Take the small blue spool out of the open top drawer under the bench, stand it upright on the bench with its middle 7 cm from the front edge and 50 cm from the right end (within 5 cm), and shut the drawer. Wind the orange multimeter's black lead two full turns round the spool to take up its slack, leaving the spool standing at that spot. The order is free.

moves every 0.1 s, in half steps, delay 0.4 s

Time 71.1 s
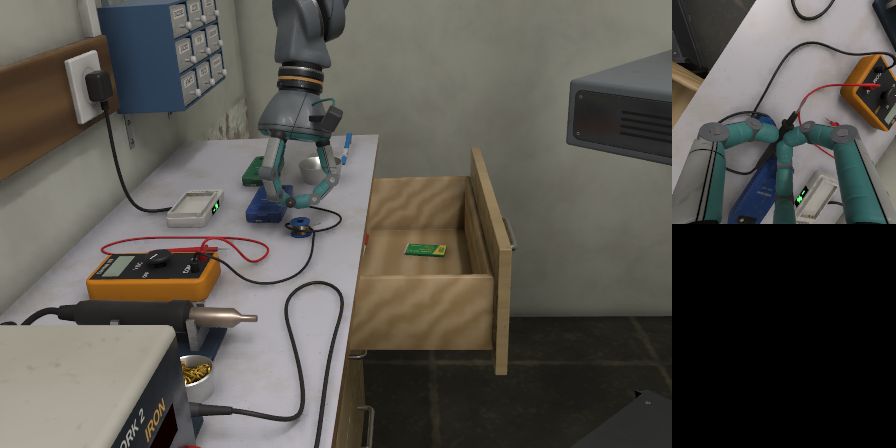C523 R480585453482592466402479494003t500485632i507504631m495504631e536462468

R509500478495458514500
R508500481495458514500
R508500481492456513500
R510500483491458512500
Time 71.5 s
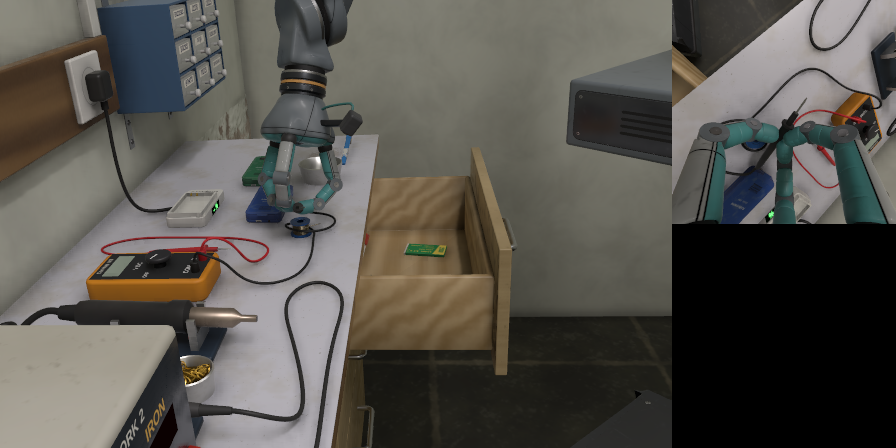C523 R482585449484590460409470470003t500485632i507504631m495504631e535463467

R514502479491458512500
R522504476492458513500
R531506472492458513500
R538506471494458512500
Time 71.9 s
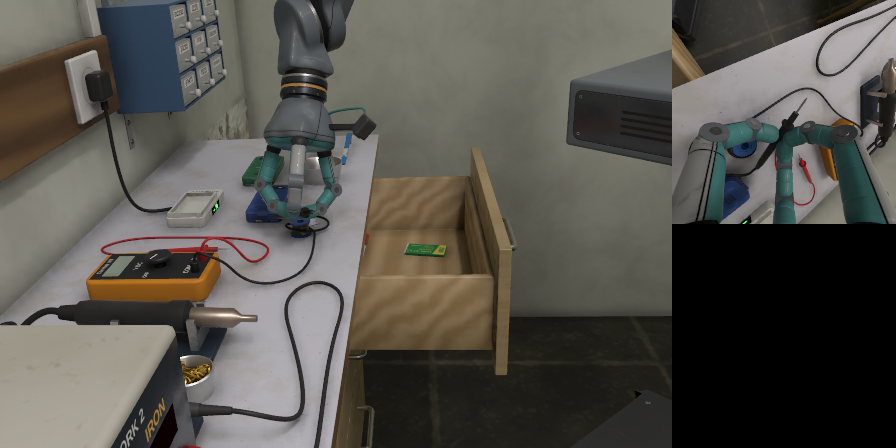C523 R483585445488588453423462449003t500485632i507504631m495504631e534465468

R541506475496456508500
R543506481498456504500
R544506489502456499500
R545504497505456496500
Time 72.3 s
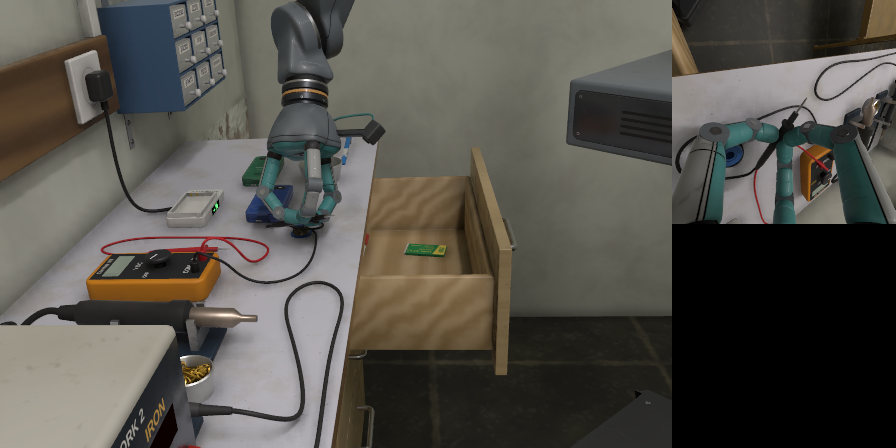C523 R487586440494585447441454434003t500485632i507504631m495504631e534467467

R544504505508456494500
R543502508511456494500
R544502512512458496500
R545500514515458496500
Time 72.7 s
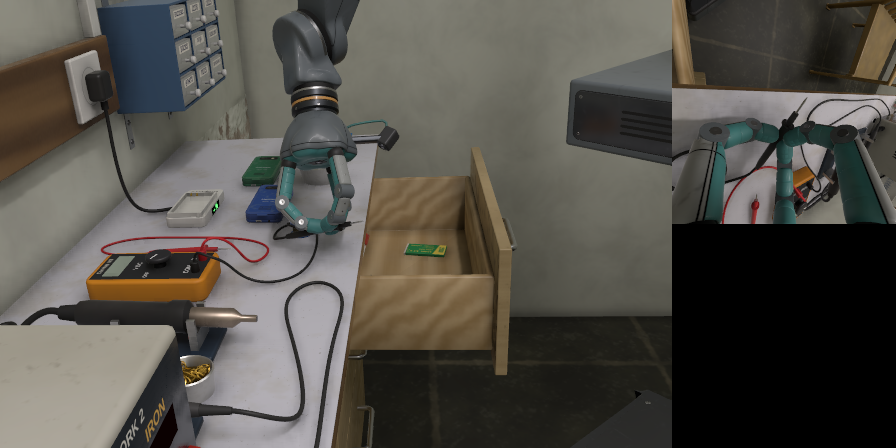C523 R494587437504584446459452422003t500485632i507504631m495504631e533468466

R545502517515458496500
R544500519516458498500
R544500519517458500500
R543500521516458501500
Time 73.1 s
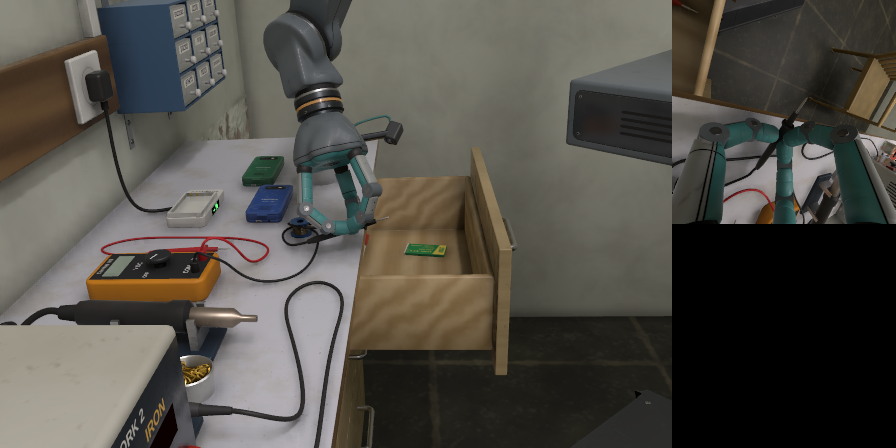C523 R501588438520587454479458412003t500485632i507504631m495504631e533468463

R538500517514464499500
R528498514510472500500
R518498507507484500500
hold
